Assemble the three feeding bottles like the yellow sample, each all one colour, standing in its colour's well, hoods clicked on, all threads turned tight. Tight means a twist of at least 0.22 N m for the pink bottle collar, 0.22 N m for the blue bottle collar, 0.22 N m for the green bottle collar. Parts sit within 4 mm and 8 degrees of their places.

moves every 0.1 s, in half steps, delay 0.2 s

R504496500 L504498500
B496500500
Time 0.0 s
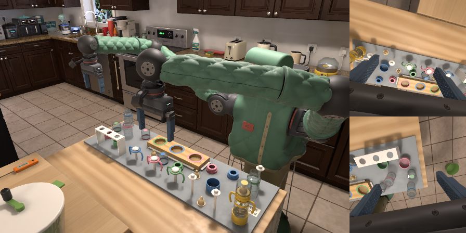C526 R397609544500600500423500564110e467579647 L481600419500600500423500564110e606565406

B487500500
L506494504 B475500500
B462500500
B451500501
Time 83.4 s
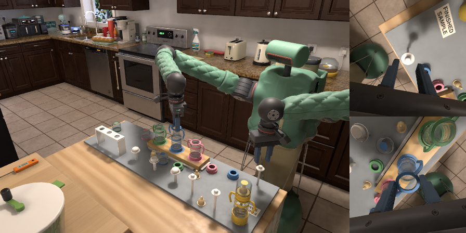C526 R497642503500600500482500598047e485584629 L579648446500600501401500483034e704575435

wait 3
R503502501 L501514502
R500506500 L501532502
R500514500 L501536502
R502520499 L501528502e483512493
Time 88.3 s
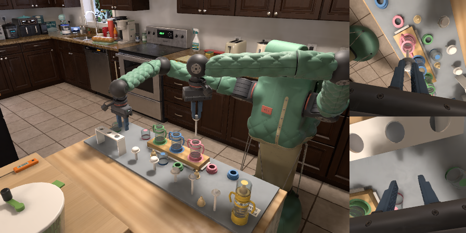C526 R429658533500600500423500564042e478606650 L518619485500600501401500483014e644560462

L504540500
L503556501
L503564501e475530490
L503566501
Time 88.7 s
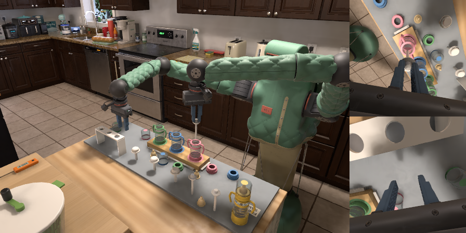C526 R429658533500600500423500564042e478606650 L518625485500600501401500483014e644562460

R503496501 L503562501
L504550500
L503534501
L503518501
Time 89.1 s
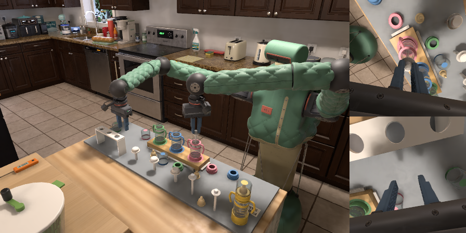C526 R429658533500600500423500564042e478606650 L518639485500600501401500483014e642567457

L503508501
hold
hold
L504500500500500500514
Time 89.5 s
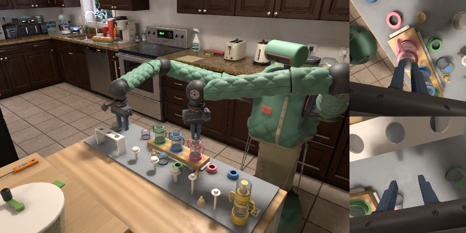C526 R429658533500600500423500564042e478606650 L518645485500600501401500483014e641569456

hold
hold
L503496501
L504488498
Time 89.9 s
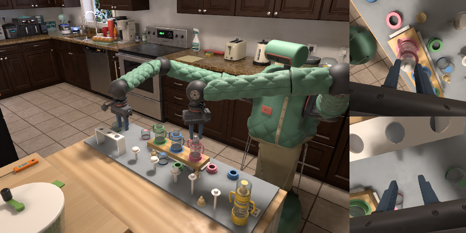C526 R429658533500600500423500564042e478606650 L518645485500600501401500483028e641569456

L504476494
L507466479e495500503
L510460457
L514466431500500500506
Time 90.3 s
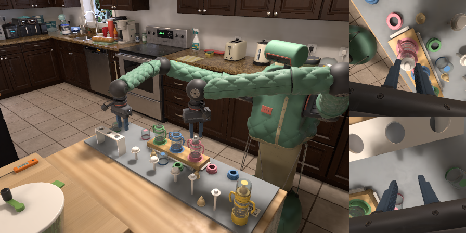C526 R429658533500600500423500564042e478606650 L518642484500600501401500483028e642569456

L517480412
L520496399e512528474
L521508397
L520514399
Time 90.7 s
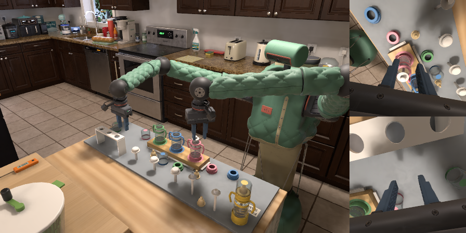C526 R429658533500600500423500564042e478606650 L521637468500600501401500483034e647569453

L520516399
L519516397e499538476
L519520397e497538479
L519518402e494542478
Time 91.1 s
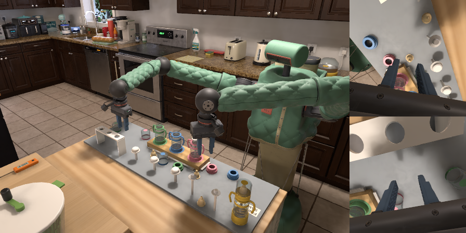C526 R429658533500600500423500564042e478606650 L525641446500600501401500483034e652574447

L519518400e492544479
L517518410e488540484
L516516423e485536487
L513510445
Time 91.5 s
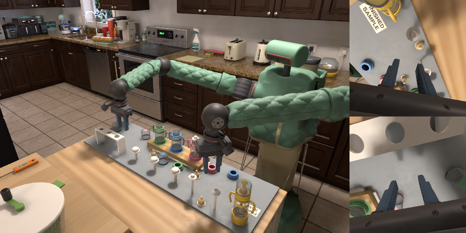C526 R429658533500600500423500564042e478606650 L528645425500600501401500483034e655580442

L509504467
L506500484
hold
hold
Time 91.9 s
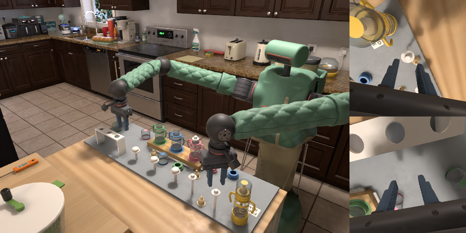C526 R429658533500600500423500564042e478606651 L530648415500600501401500483034e656584439

hold
L503496501
L503498501
L503514501
L504530500
L504536500
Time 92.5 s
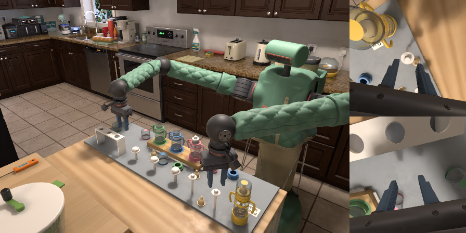C526 R429658533500600500423500564042e478606650 L530648414500600501401500483034e656584439

L503528501
L503516501
hold
hold
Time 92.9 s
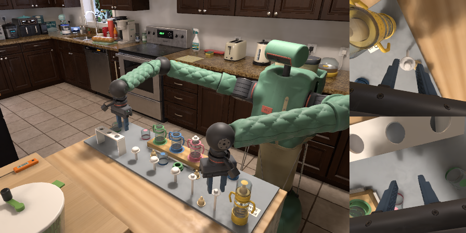C526 R429658533500600500423500564042e478606650 L530656414500600501401500483034e656587438

L503496501498500501476
hold
hold
hold
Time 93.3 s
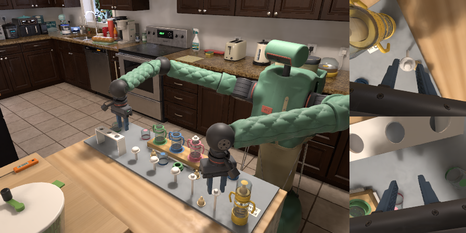C526 R429658533500600500423500564042e478606651 L530656414500600500401500483032e656588437

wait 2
L504496503500500500496
L502484508500500500505
L499470516
L491454536501504502500e470490517
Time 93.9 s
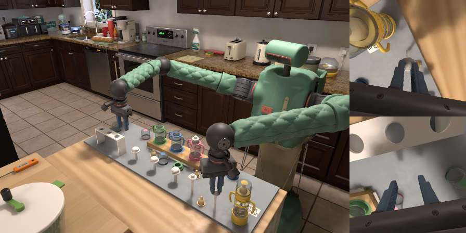C526 R429658533500600500423500564042e478606650 L530656415500600500401500483014e656587438

L482448555500508500500e465484524
L476446574500508500500e458482527
L471448587500510500500e454484529
L468454595502510499500e451488532
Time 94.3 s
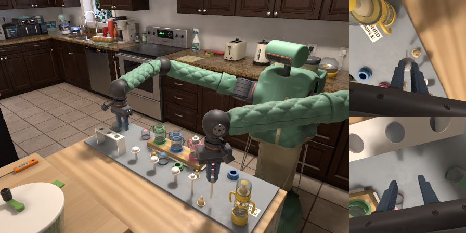C526 R429658533500600500423500564042e478606651 L527646423500600500401500486014e654583441

L469458593502510499500e449490533
L468460595501512502500e448488534
L467460598501512502500
L467460598500510500500
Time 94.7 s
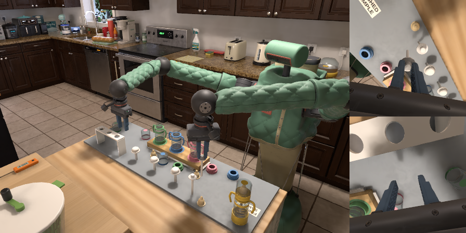C526 R429658533500600500423500564042e478606650 L519637443500600500400500494014e648577447

L467460598500510500500
L467462598500512500500e443492543
L469462597500512500500e440492546
L468462595501510502500e440494546
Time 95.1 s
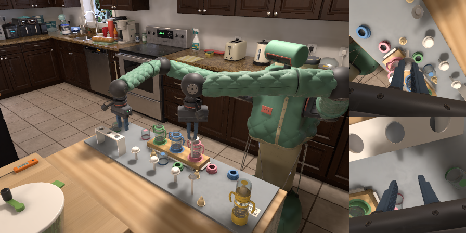C526 R429658533500600500423500564042e478606650 L511629464500600500400500502014e640572454

L467462598501510502500e439496549
L467464598500510500500e437500553
L469468597500512500500e437502553
L474480579500510500500e444506545
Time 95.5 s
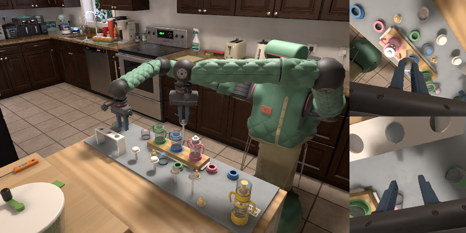C526 R429658533500600500423500564042e478606650 L504622485500600500401500510014e632567464

L479488563501508502500
L489496541
L496500524
hold
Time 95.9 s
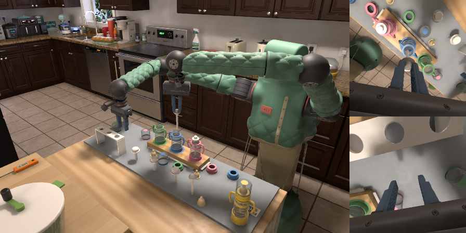C526 R429658533500600500423500564042e478606650 L497619501500600500401499517014e623565473

hold
hold
L503502501
L503508501
L504524500
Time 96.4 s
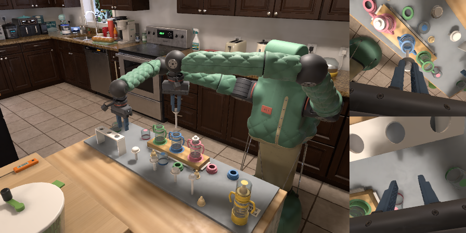C526 R429658533500600500423500564042e478606650 L497619502499600500401499517014e622565474

L504542500
L504558500500502500500
L503566501e475536494
L503568501500500500500e476534496
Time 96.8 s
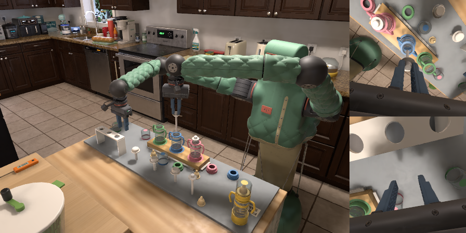C526 R429658533500600500423500564042e478606650 L497625503499600500401499517014e622567472

L503562501
L503548501
L503534501
L503518501
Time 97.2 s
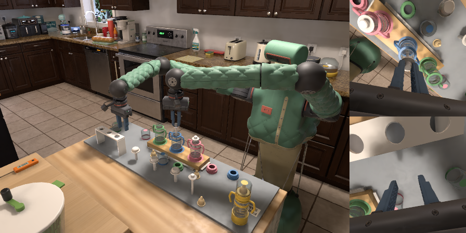C526 R429658533500600500423500564042e478606650 L497639503500600500402500517014e620572470

L504508500
hold
hold
hold
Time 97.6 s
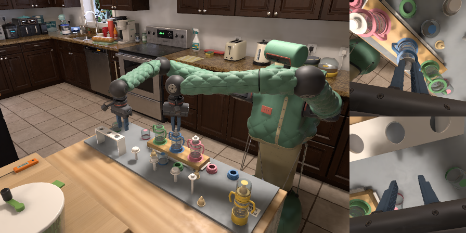C526 R429658533500600500423500564042e478606650 L497645503500600500402499517014e620574468

hold
L503498501500500500514
hold
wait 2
L504494500
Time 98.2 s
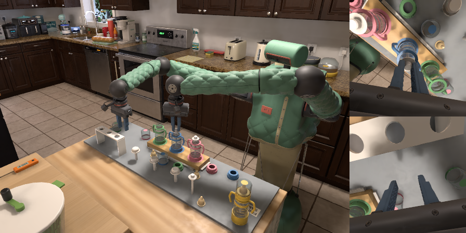C526 R429658533500600500423500564042e478606650 L497645503500600500402500517023e620574468

L505482497
L505470493
L509458473
L512454452500500500506
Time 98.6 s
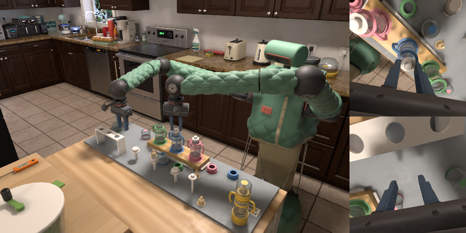C526 R429658533500600500423500564042e478606650 L497644502500600500402500517028e620574468

L518462427e510508484
L523478409e515514475
L526498401e514524469
L523512400
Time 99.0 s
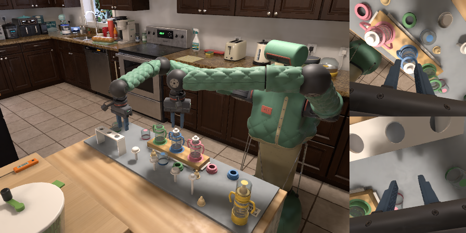C526 R429658533500600500423500564042e478606650 L499636493500600500402500517030e624572466

L522518403
L523522400
L524524402
L525522399e505538473
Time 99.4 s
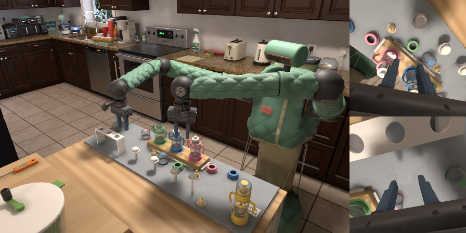C526 R429658533500600500423500564042e478606650 L503638471500600501402500517034e631576458

L524522402e502536477
L523522409e499538479
L519518420e496538482
L516516437e489534487
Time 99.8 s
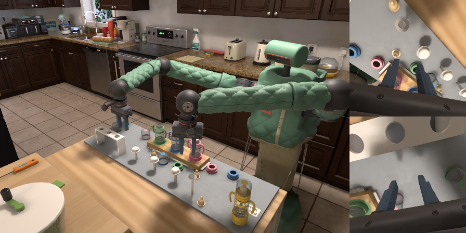C526 R429658533500600500423500564042e478606650 L508644450500600501402500518034e636581451

L511510459
L510504475
L506498490
hold
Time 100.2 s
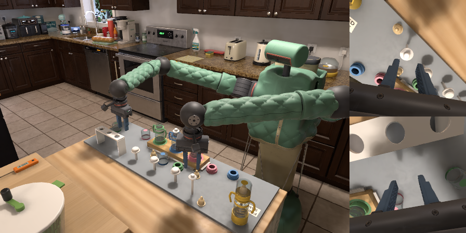C526 R429658533500600500423500564042e478606650 L511648436500600501402500517034e639585447

hold
L502516499
L502532499
L504538498
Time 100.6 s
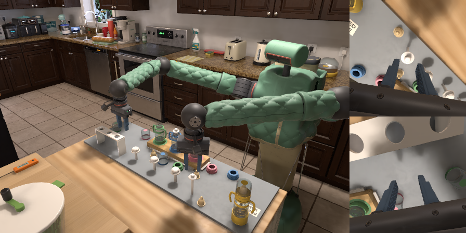C526 R429658533500600500423500564042e478606650 L511648435500600500402500517034e639586446

L504530500
L504516503
hold
hold
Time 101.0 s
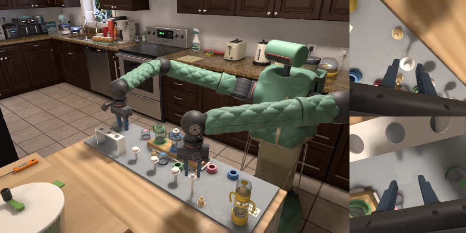C526 R429658533500600500423500564042e478606650 L511655434500600500402500517034e639589445

L503496501500500500476
hold
hold
hold
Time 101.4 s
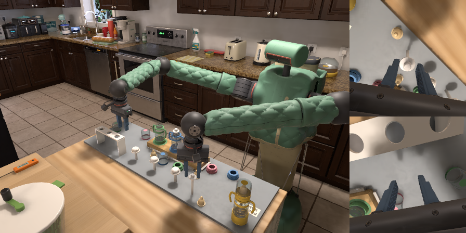C526 R429658533500600500423500564042e478606650 L511656435500600500402500517034e639589445

hold
hold
L503490501
L502474504
L498454514
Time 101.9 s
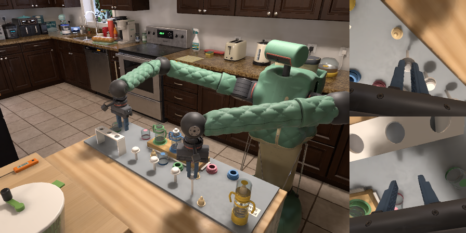C526 R429658533500600500423500564042e478606650 L511656435500600500402500517014e639589445

L493438532e471484527
L485434552e462480536
L476432569e455482540
L469442584e447486543
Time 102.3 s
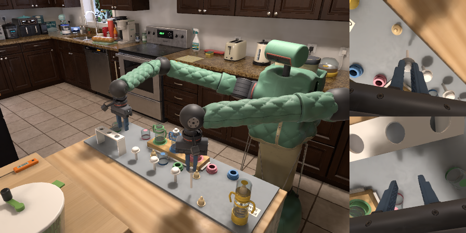C526 R429658533500600500423500564042e478606651 L510648438500600501402500517014e638586447

L467454589e444490545
L464462595e441494548
L463464598e438496552
L464468600e439498554
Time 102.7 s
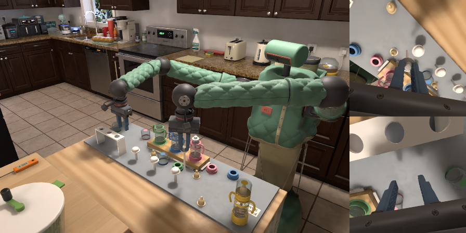C526 R429658533500600500423500564042e478606650 L503636455500600500402500517014e631579455

L464468601e438500556
L463468602e436502560
L464470600e434506561
L464470600e436506564
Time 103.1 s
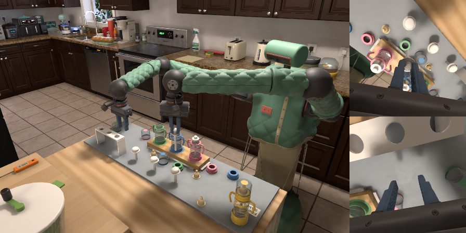C526 R429658533500600500423500564042e478606650 L495630476500600500402500517014e622574466

L463470598e437508568
L463470598e434510571
L465474597e435512573
L468478591
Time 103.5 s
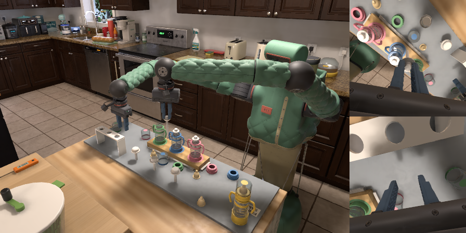C526 R429658533500600500423500564042e478606650 L486624497500600500402500517014e612572478

L473482577
L482490555
L491494533
L498496514
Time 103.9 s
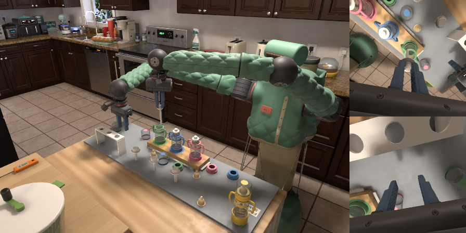C526 R429658533500600500423500564042e478606650 L478619516500600500402500517014e604571491

L501496506
hold
hold
hold
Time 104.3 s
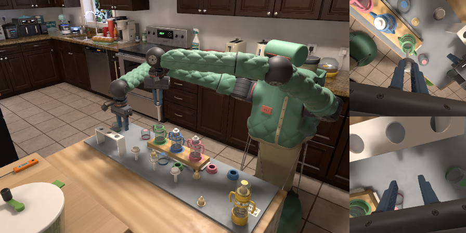C526 R429658533500600500423500564042e478606650 L476619520500600500402500517014e601572494

L504502500
L504510500
L504526500
L503540501
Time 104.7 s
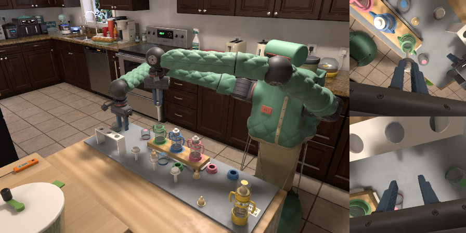C526 R429658533500600500423500564042e478606650 L476620521500600500402500517014e601572494

L504556503
L504566503e480538496
L504566500
L504562500
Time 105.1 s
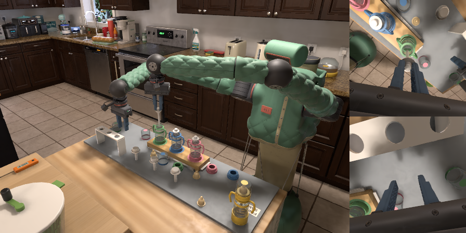C526 R429658533500600500423500564042e478606650 L476628521500600500402500517014e601575491

L504548500
L503534501
L503518501
L504508500
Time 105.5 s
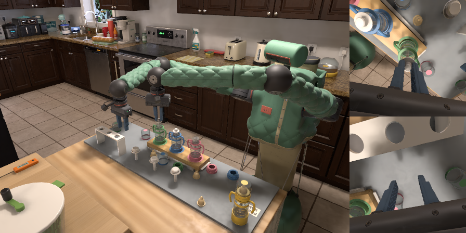C526 R429658533500600500423500564042e478606650 L476642521500600500402500517014e600579488

hold
hold
hold
L502498499500500500514
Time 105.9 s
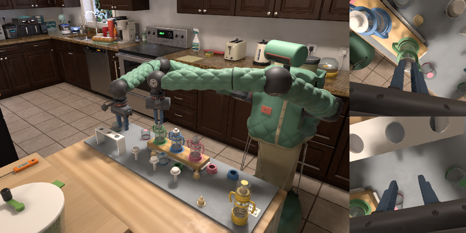C526 R429658533500600500423500564042e478606650 L476645521500600500402500517014e600580488

hold
hold
hold
L504488500
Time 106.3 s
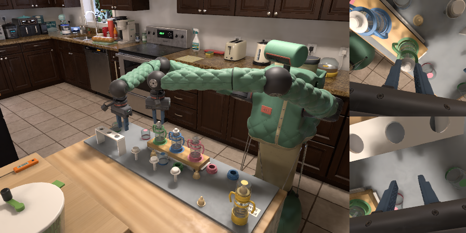C526 R429658533500600500423500564042e478606650 L476645521500600500402500517028e600580488

L507474497
L512460483
L521454461
R509496496 L531460436e517498476
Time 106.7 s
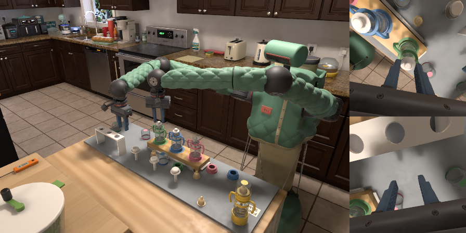C526 R429658533500600500423500564042e478606650 L476642520500600500402500517028e600580488

R520498486 L540476417e526504461
R535500472 L544496403500500500514e529512450
R552502460 L545514401e529522446
R564504449 L544522403e529526449
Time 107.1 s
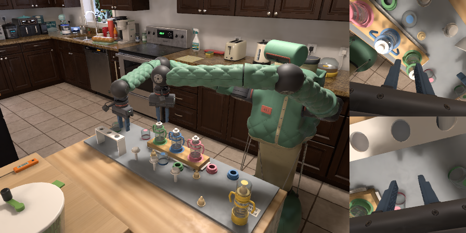C526 R431659531500600500423500564042e478606649 L483636505500600500402500517028e607576481

R572506443 L543528406500500500500e527530449
R579506438 L546528402e529532449
R580506435 L547528404e528532451
R582506434 L546528402e524536453
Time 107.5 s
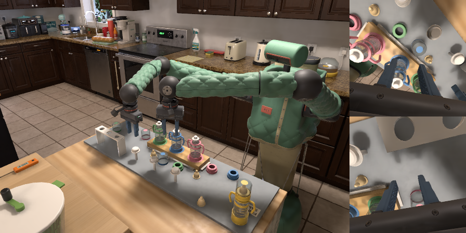C526 R445660520500600500423499564042e478604643 L492642484500600501402500517042e618577468

R579506438 L544530401e525538455
R569506445 L543530404e525536459
R559504452 L544528403e527536460
R543500466 L545528405e524538462
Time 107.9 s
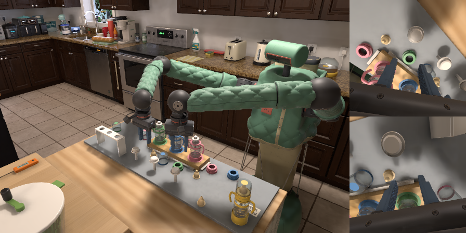C526 R461663506500600501423499564042e478601633 L501649463500600501402500517042e627581457

R531498481 L545530405e522542463
R516496492 L545530405e521542465
R507496497 L543530406e518542469
L540530412e514540473
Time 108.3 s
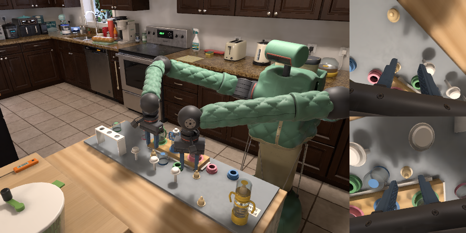C526 R469663500500600500423499564042e479599626 L510656443500600501402500517042e636586448

L535528425
L526520448
L516512473
L509506487
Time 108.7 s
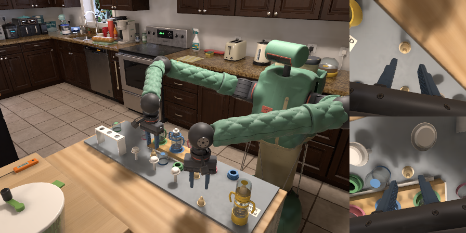C526 R469663499500600500423500564042e479599626 L518662425500600501402500517042e644591441

hold
L504498498
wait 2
R503514501
R503532501
